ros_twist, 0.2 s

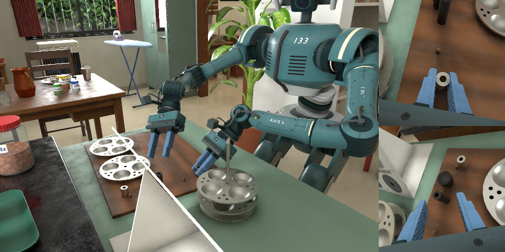R 662 44 900, 54 49 -68, 43 -86 -28, 45. L 555 83 828, 71 -11 -70, -16 -99 0, 18. Base. Camera 953 691 1270, -48 -79 -38, -85 53 -3

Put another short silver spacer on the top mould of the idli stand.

right_twist: {linear: {x: 0.000, y: 0.000, z: 0.000}, angular: {x: 0.00, y: 0.00, z: 0.00}}
right_gripper: {position: 0.045}
left_twist: {linear: {x: 0.000, y: -0.001, z: 0.011}, angular: {x: 0.00, y: 0.00, z: 0.00}}
left_gripper: {position: 0.000}
cmd_vel: {linear: {x: 0.000, y: 0.000}, angular: {z: 0.00}}
